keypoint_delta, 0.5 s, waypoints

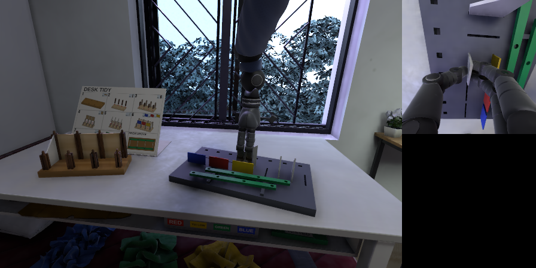R 166 308 696, -1 100 -3, -39 -3 -92, 1, tips 0 -13 177, 15 10 178, -15 11 178. Base. Camera 367, 0 31 95, 100 -1 0

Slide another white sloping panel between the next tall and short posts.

R497468500497499496501499505t500505498i500496499m500497499 B500500500
